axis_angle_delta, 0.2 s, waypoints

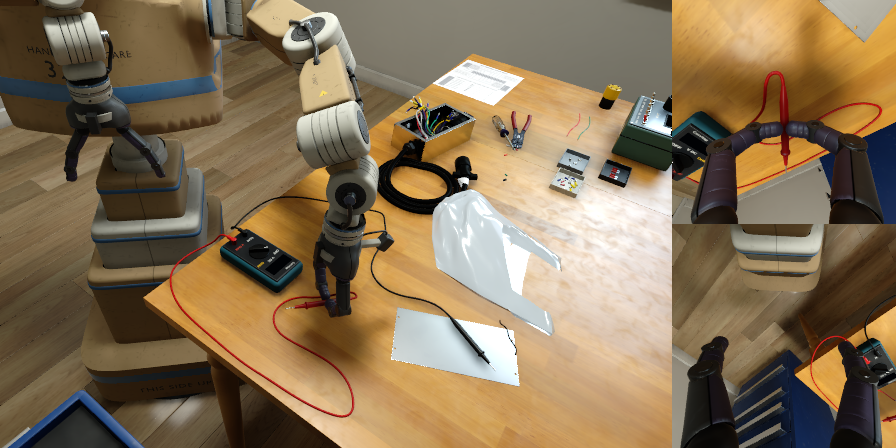R 283 30 142, 0 0 -100, 0 100 0, 126, tips 0 -74 146, 0 74 147. L 544 373 50, 7 -10 -99, 98 20 5, 2, tips 0 10 130, 0 -9 130. Camera 993 266 647, -72 18 -67, 17 98 7

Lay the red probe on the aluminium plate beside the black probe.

right position: 0.0 0.0 0.0
left position: -0.3 3.2 -0.1; rotation: -0.20 -0.08 0.98 30.0; gripper: 0.0; thumb: 0.0 -0.6 -0.3; index: 0.0 1.0 -0.6
